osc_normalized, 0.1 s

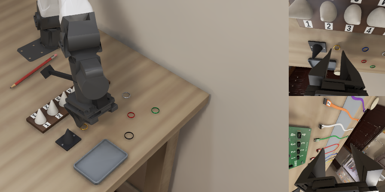R 298 -299 112, 71 3 -70, 51 67 55, 75. L 372 164 25, 23 0 -97, 0 100 0, 30. Camera 985 -317 897, -47 53 -71, 69 72 8

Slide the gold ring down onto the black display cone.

[0.000, 0.000, 0.000, 0.000, 0.000, 0.000, -1.00, 0.001, -0.001, -0.023, 0.000, 0.000, 0.000, 0.20]
